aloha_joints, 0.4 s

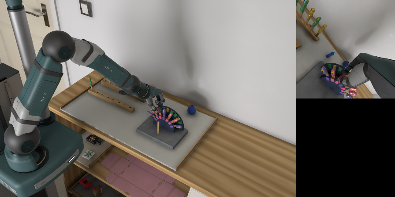R joints -71 26 114 -5 -20, 249 543 125, 25 8 -96, 6 99 10, 1, tips 15 35 125, 16 58 126, 6 44 73. Torso joints 596. Base. Camera 873 -405 1075, -46 64 -62, 81 58 0
[-1.232, 0.453, 1.998, -0.088, -0.356, 0.01, 0.015, 0.035, 0.125, 0.016, 0.058, 0.126, 0.006, 0.044, 0.073, 0.596, 0.000, 0.000, 0.000]

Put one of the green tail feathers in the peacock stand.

[-1.230, 0.453, 2.000, -0.090, -0.357, 0.13, 0.015, 0.027, 0.125, 0.015, 0.066, 0.126, 0.006, 0.044, 0.073, 0.596, 0.000, 0.000, 0.000]
